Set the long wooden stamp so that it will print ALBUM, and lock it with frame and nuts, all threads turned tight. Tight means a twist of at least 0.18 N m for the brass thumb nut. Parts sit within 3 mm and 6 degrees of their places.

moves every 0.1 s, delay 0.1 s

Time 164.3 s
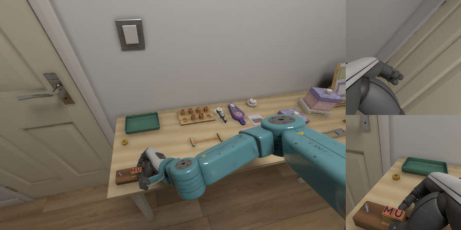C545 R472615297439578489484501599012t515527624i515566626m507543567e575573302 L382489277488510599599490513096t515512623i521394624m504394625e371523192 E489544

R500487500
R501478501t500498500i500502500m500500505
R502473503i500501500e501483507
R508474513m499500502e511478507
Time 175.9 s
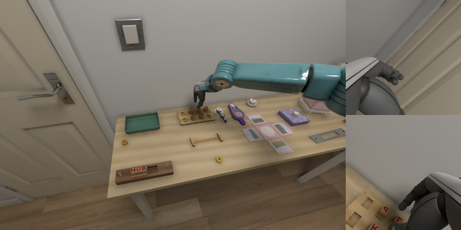C545 R533601372495600499480500598015t515526624i515568625m507544574e595538302 L382489277488510599599490513096t515512623i521394624m504394625e371523192 E489544

R516514522501500496500
R509513513501500497500
R504510505
R501505501
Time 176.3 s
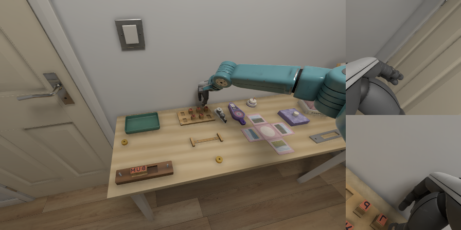C545 R538606378499600500480500598015t515526624i515568625m507544574e593540303 L382489277488510599599490513096t515512623i521394624m504394625e371523192 E489544

R500501500
hold
hold
R497506499
R494513499
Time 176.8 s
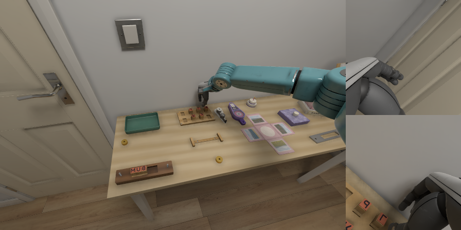C545 R538606378499600500480500598015t515526624i515568625m507544574e592541304 L382489277488510599599490513096t515512623i521394624m504394625e371523192 E489544

R493519498500500499500
R493521498t500502500i500497500
R496518499
R498512500t500507499i500493499m500500498
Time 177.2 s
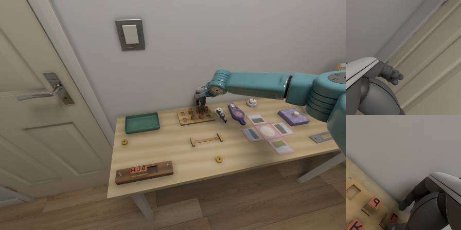C545 R535615378500600500480500598014t515526624i515567625m507544574e590545305 L382489277488510599599490513096t515512623i521394624m504394625e371523192 E489544

R500506500t500504500i500496500m500500501
Rt500504500i500496500
Ri500497501
Rt500498500i501495500
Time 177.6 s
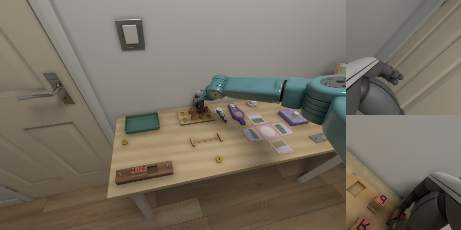C545 R535617378500600500480500598007t515531624i516562625m507544574e589546305 L382489277488510599599490513096t515512623i521394624m504394625e371523192 E489544

Rt500502499i500497499m500500499
Rt500509498i501492497m500500497
Rt501516495i502488495
Rt501516495i502487495m500500497
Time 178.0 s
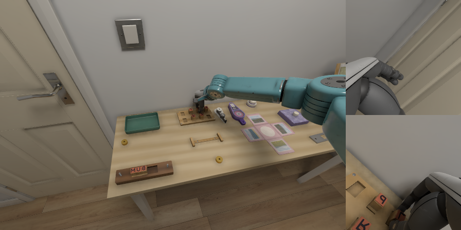C545 R535617378500600500480500598006t515531624i516560625m507544573e589546305 L382489277488510599599490513096t515512623i521394624m504394625e371523192 E489544

Rt502516495i503486495m500500497
R500499500i502486495m500500497
R500491500m500500497
R500481500t502514496m500500497
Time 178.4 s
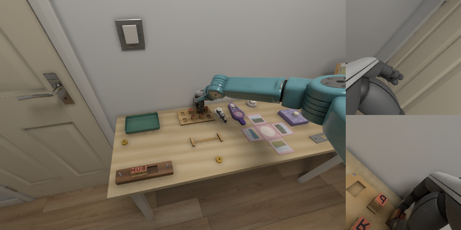C545 R535616378500600500480500598005t515532624i516560625m507544569e590545305 L382489277488510599599490513096t515512623i521394624m504394625e371523192 E489544

R499472498500497500500e505484499
R496469494500492500500m500500497e508482497
R487471480500481500500e513484494
R477476466500469500500m500500497
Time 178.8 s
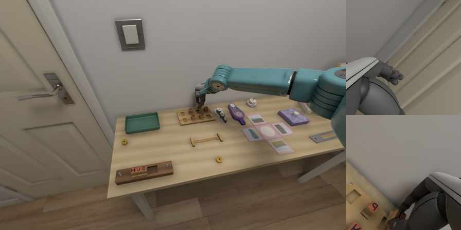C545 R533605376500600500472500596005t516532624i516560625m507544566e594539303 L382489277488510599599490513096t515512623i521394624m504394625e371523193 E489544

R471483457500459500500
R469489454499452500500
R469494455499449500500m500501498
R471497457499448500500
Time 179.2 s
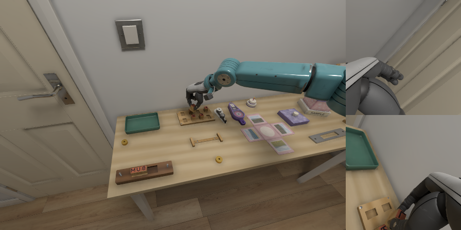C545 R523598360501600501427500568005t516532624i516560625m507544564e597538301 L382489277488510599599490513096t515512623i521394624m504394625e371523193 E489544

R472498459499448500500
R472499460499448501500e477511511
R473500460499448501500e470510513
R473500460499448500500e463509514
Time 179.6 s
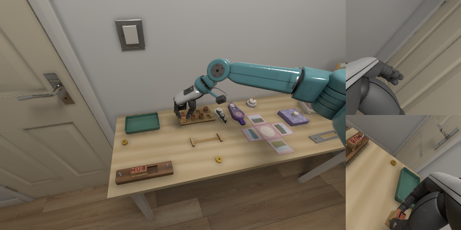C545 R511597342501600501400501498005t516532624i516560625m507545563e592542304 L382489277488510599599490513096t515512623i521394624m504394625e371523193 E489544

R473501460499448500500e457508513
R473502460499449500500e452506511
R472503459500449500500e446504509
R471504457500450500500e444503505
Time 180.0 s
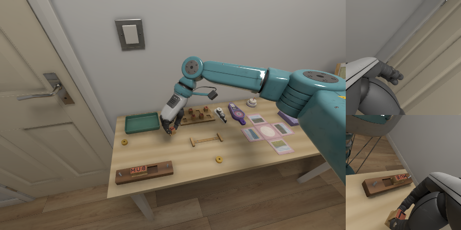C545 R497597323500600500436500423005t516532624i516560625m507545563e569546310 L382489277488510599599490513096t515512623i521394624m504394625e371523192 E489544

R471506456500453500500e445504501
R472508458500459500500e448504497
R477511465500468500500e457505494
R482513474500477500500
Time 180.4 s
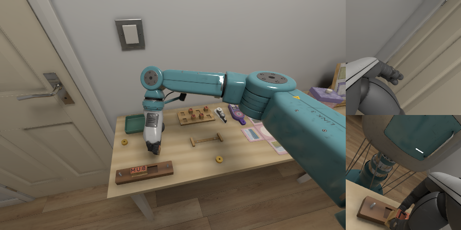C545 R485600304500600500497500400005t516532624i516560625m507545563e547547309 L382489277488510599599490513096t515512623i521394624m504394625e371522192 E489544

R489513484500485500500
R494512491500491500500
R498507497
hold
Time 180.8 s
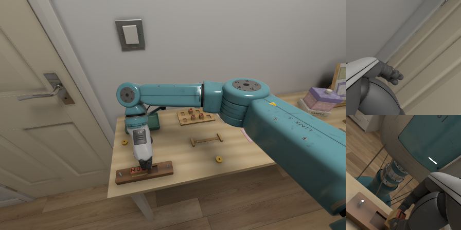C545 R481606298500600500518500402005t516532624i516560625m507545563e540550308 L382489277488510599599490513096t515512623i521394624m504394625e371523193 E489544

R500500500
R500500500
R500501500
R502508501
R503514501
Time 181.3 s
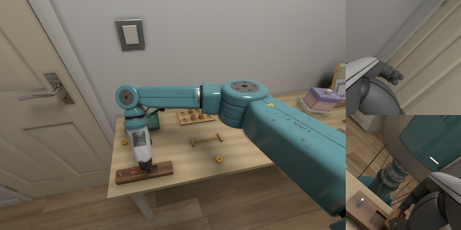C545 R481606298500600500518500402005t516532624i516560625m507545563e541551308 L382489277488510599599490513096t515512623i521394624m504394625e371523193 E489544

R502516501
R500514500
R499511499
R499508499
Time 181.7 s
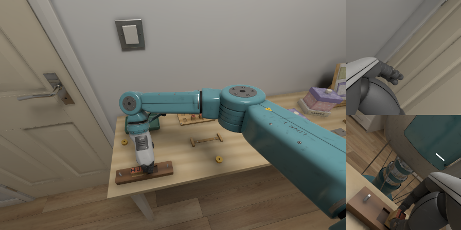C545 R481613298500600500518500402005t516532624i516560625m507545563e540554307 L382489277488510599599490513096t515512623i521394624m504394625e371523193 E489544

R498506500
R498504500
hold
hold
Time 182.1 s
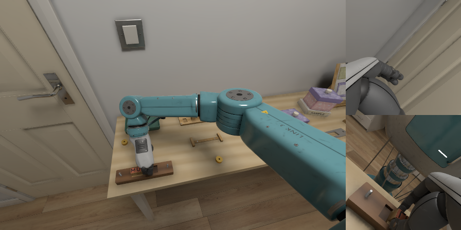C545 R481615298500600500518500402005t516532624i516560625m507545563e540555306 L382489277488510599599490513096t515512623i521394624m504394625e371523193 E489544

Rt501511497i502489497
Rt500504499i500496499
Rt500499500i500501500
Rt500499500i500501500
Rt500498500i500502500
Rt500498500i500502500
R499500500t500497500i500503500
Ri500503500m500500501
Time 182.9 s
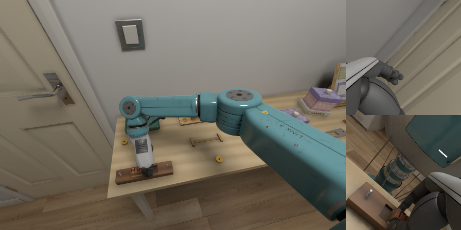C545 R481615298500600500518500402010t515529624i516563625m507545562e539555306 L382489277488510599599490513096t515512623i521394624m504394625e371523193 E489544

Ri500503500m500499505
Rm500499506
R500498500t500499500i500502500m499500506
R500490500m500498505e502493502
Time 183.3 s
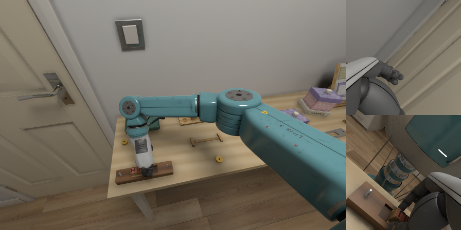C545 R481615298500600500518500402013t515527624i516566625m507544568e539555306 L382489277488510599599490513096t515512623i521394624m504394625e371523193 E489544

R501480501500501500500t500498500i500502500m500498504e504487504
R503474504500504499500m500499504e507484505
R508472509500508498500
R519476523500518495500
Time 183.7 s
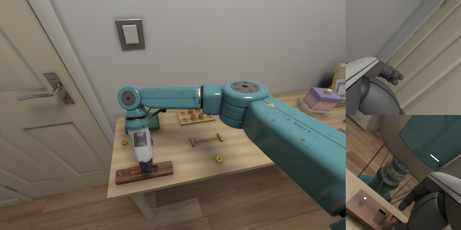C545 R482604300501600500512500401015t515526624i516568625m507543573e543549308 L382489277488510599599490513096t515512623i521394624m504394625e371523192 E489544

R530483537499529491500m500501501
R536490545498537489500e535492505
R537494546497542488500e535493504
R536497544494544488500e531497502
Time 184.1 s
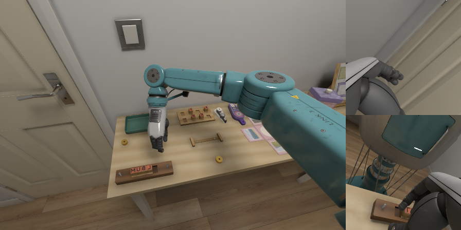C545 R497599317515599493460499408015t515526624i516569625m507543574e557545311 L382489277488510599599490513096t515512623i521394624m504394625e371523192 E489544

R535498542492544489500e527500501
R533499541491544490500e525501499
R532500540490544491500e522503498
R532501539489544493500e522505497
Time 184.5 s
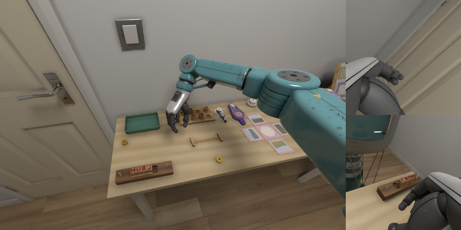C545 R510598332518594471416499445015t515526624i516569625m507543574e565545311 L382489277488510599599490513096t515512623i521394624m504394625e371523192 E489544

R533501538488544496500e524505496
R534502537487544498500e525507495
R535502537487544500500e526507494
R536503537487544503500
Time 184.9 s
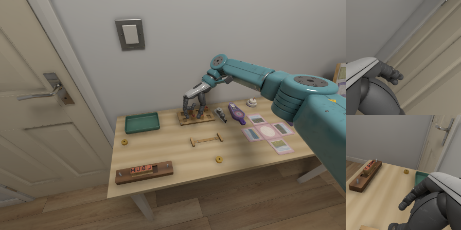C545 R524598348495585448400500509015t515526624i516569625m507543574e575548309 L382489277488510599599490513096t515512623i521394624m504394625e371523192 E489544

R537504537488544505500
R538507538489544506500
R539508539490544508500e530518484
R539512539492541509500e524520483
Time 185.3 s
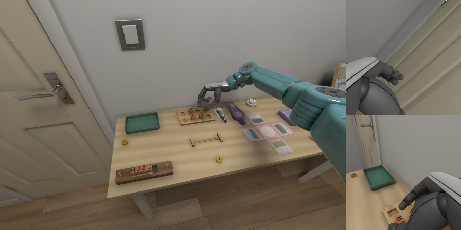C545 R540600366448572453433500574015t515526624i516569625m507543574e590555303 L382489277488510599599490513096t515512623i521394624m504394625e371523193 E489544

R538515537495537509500e517520487
R530519530497530508500
R522521522498522506500
R512520513499514503500
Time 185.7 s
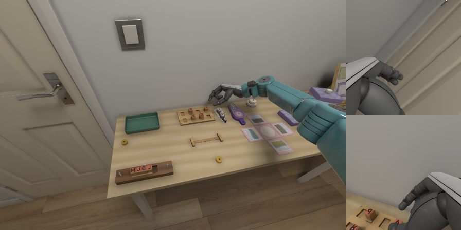C545 R553607380424562478473500596015t515526624i516569625m507543574e594562299 L382489277488510599599490513096t515512623i521394624m504394625e371523192 E489544

R504516506500508502500
R501509501
R500503500
hold
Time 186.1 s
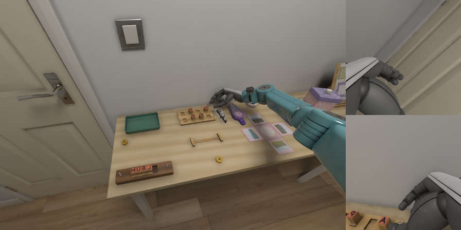C545 R555612382422560484480500598015t515526624i516569625m507543574e594565298 L382489277488510599599490513096t515512623i521394624m504394625e371523192 E489544

hold
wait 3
R499500499
hold
hold
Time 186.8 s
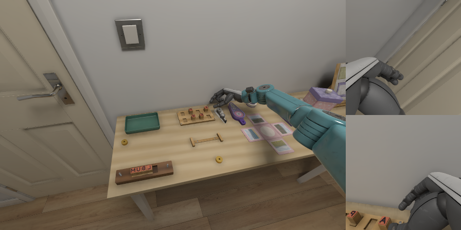C545 R554611382422560484480500598015t515526624i516569625m507543574e594565298 L382489277488510599599490513096t515512623i521394624m504394625e371523192 E489544

hold
R494502499500501500500
R487505498
R484509496
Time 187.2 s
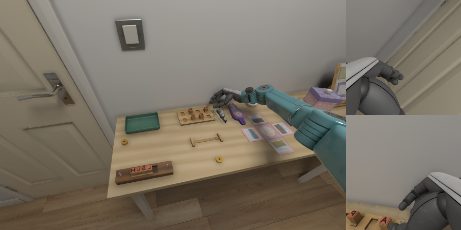C545 R552612381422560484480500598015t515526624i516569625m507543574e595566297 L382489277488510599599490513096t515512623i521394624m504394625e371523192 E489544

R483511496t500501500i500497500
R488511498500501500500i500498499
R494510499t500505499i500494498m500500499
R498506499t500503500i500496500m500500501
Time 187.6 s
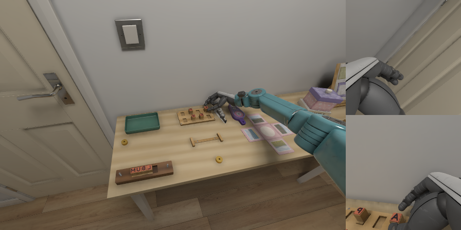C545 R547617380422560485481500598014t515526624i516566625m507543574e595569296 L382489277488510599599490513096t515512623i521394624m504394625e371523192 E489544

R499502500t500503501i500498501
hold
Rt500503500i500496500
Rt500505500i500495500
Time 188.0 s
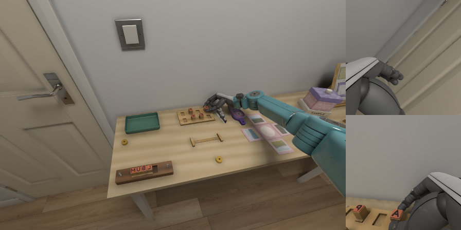C545 R546618380422560485481500598009t515529625i516564625m507543575e594569296 L382489277488510599599490513096t515512623i521394624m504394625e371523192 E489544

Rt500505500i500495500
Rt500503499i500498499m500500499
Rt500508497i501492497m500500497
Rt501514495i502487495
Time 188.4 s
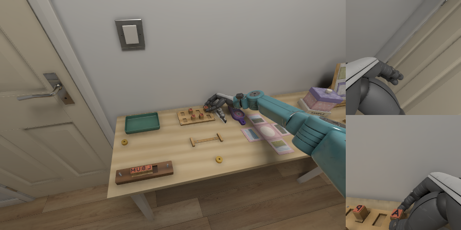C545 R546618380422560485481500598006t515531625i515561626m507543574e594569296 L382489277488510599599490513096t515512623i521394624m504394625e371523192 E489544

Rt501515495i502485495m500500497
Rt501515495m500500497
R500498500m500500497
R500490500m500500497
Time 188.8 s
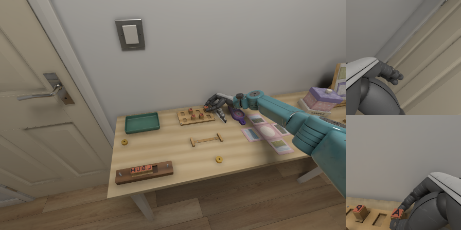C545 R546618380422560485481500598004t515533624i516560625m507544570e594569296 L382489277488510599599490513096t515512623i521394624m504394625e371523192 E489544

R500480500m500500497
R499472498
R496469493m500500497
R485471480
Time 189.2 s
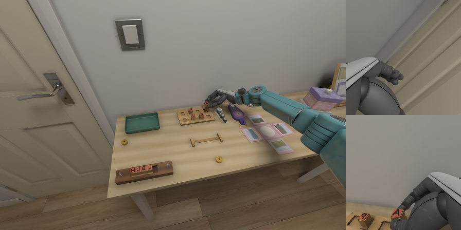C545 R546608379422560485481500598004t515533624i516560625m507544567e601563294 L382489277488510599599490513096t515512623i521394624m504394625e371523192 E489544

R474476465m500500497
R467483455
R464489451
R465494453m500501498
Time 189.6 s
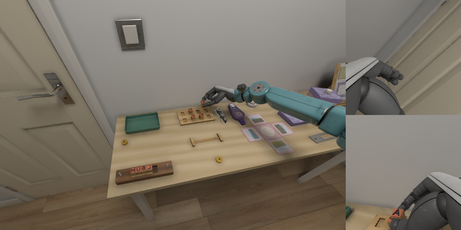C545 R535600364422561486482500598004t515533624i516560625m507544564e614556286 L382489277488510599599490513096t515512623i521394624m504394625e371523193 E489544

R468496458
R473497464499500500500
R478498471
R482499476
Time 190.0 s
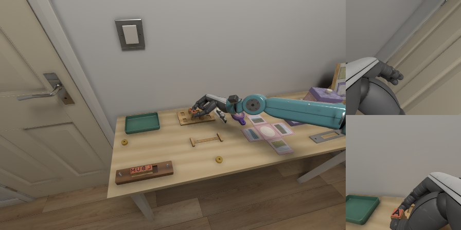C545 R522598348422561486482500598005t515533624i516560625m507545563e616547285 L382489277488510599599490513096t515512623i521394624m504394625e371523192 E489544

R484501478499499501500
R485501480
R481501474
R472501462
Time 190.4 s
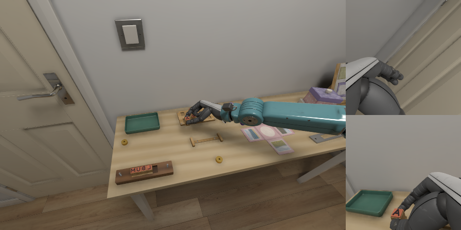C545 R515598338421560485481500598005t515533624i516560625m507545563e617554283 L382489277488510599599490513096t515512623i521394624m504394625e371523192 E489544

R465502453
R463503450500501500500
R464504452e481532503
R466506455e477531505
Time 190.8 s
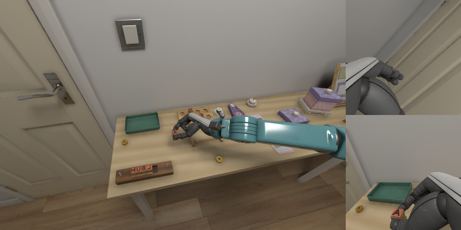C545 R500599318422560485482501598005t515533624i516560625m507545563e612568283 L382489277488510599599490513096t515512623i521394624m504394625e371523192 E489544

R470509460e476531503
R476511467e478529499
R483512477e483523497
R490514486e490515496
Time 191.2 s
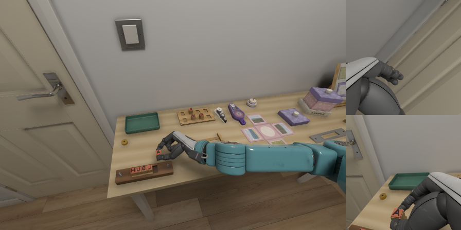C545 R488603302421560485482501598005t515533624i516560625m507545563e603580283 L382489277488510599599490513096t515512623i521394624m504394625e371523192 E489544

R495511493
R498505498
R500502500
hold
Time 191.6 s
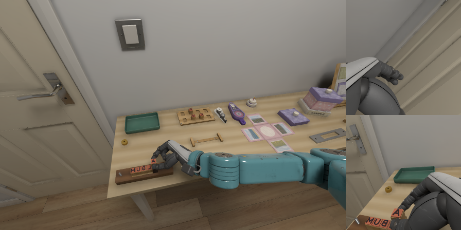C545 R486606300421560485482501598005t515533624i516560625m507545563e601582282 L382489277488510599599490513096t515512623i521394624m504394625e371523192 E489544

hold
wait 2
R501500501501501500500
hold
R500500500500500500500
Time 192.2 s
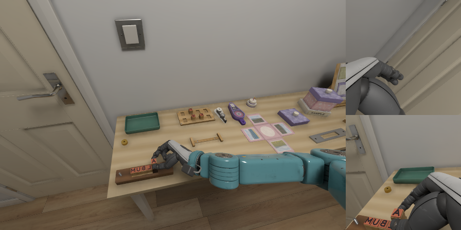C545 R486606300421560486483500598005t515533624i516560625m507545563e601582282 L382489277488510599599490513096t515512623i521394624m504394625e371523192 E489544

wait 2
R500505499500501499500
R501510499501502498500
R500513499
R499513499
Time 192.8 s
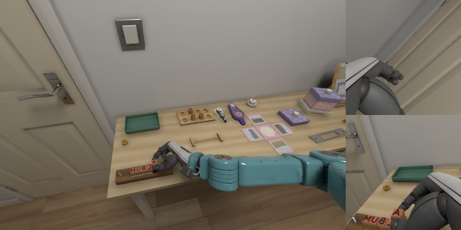C545 R487609300422562488484499599005t515533624i516560625m507545563e601585280 L382489277488510599599490513096t515512623i521394624m504394625e371523192 E489544

R498512499
R499510500
R499508500500501500500
R500507500
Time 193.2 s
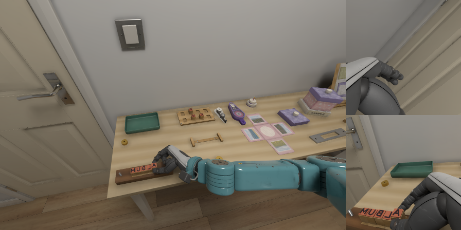C545 R486614299422562488484499599005t515533624i516560625m507545563e600587278 L382489277488510599599490513096t515512623i521394624m504394625e371523192 E489544

R500505500t502514496i503485495
hold
R500501500
hold
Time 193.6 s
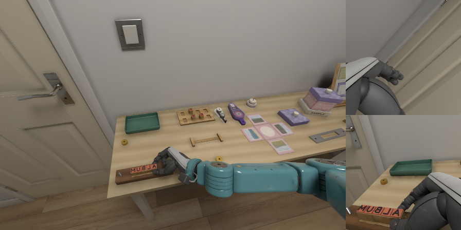C545 R486616300422561488485499599005t516532624i517560625m507545563e600588278 L382489277488510599599490513096t515512623i521394624m504394625e371523192 E489544

Rt501511497i501489496
Rt500504499i500496499
Rt500499500i500501500
Rt500499500i500501500
Rt500498500i500502500
Rt500498500i500502500
Rt500496500i500504500
Rt500497500m500500501
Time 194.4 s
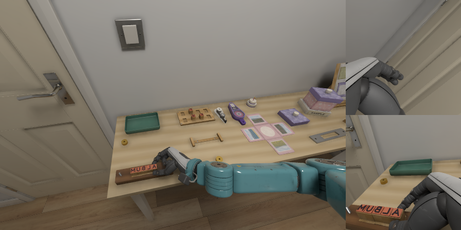C545 R486616299422562488485500599011t515529624i516563625m507545563e600588278 L382489277488510599599490513096t515512623i521394624m504394625e371523192 E489544

Ri499503500m500499505
Rm500499506
R500498500i499502500m499500506
R500492500m499500503e500494506
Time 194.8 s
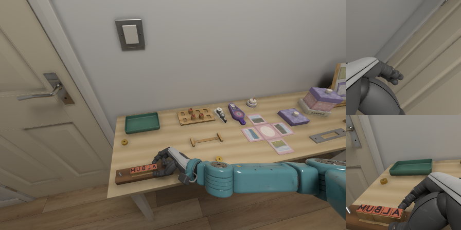C545 R486615299422562488485500599013t515527624i515567625m507544568e600587278 L382489277488510599599490513096t515512623i521394624m504394625e371523192 E489544

R500485500t500499500m500500502
R500480500i500501500m500500502
R500478500m500500502
R500482501t500499500m500500502
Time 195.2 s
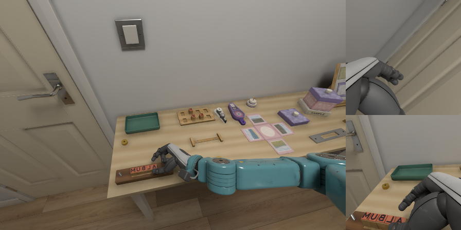C545 R486608299422562488485499599015t515526624i515568626m506544571e600584281 L382489277488510599599490513096t515512623i521394624m504394625e371523192 E489544

R500488500m500500502
R500493500m500500502
Rm500500502
Rm500500502
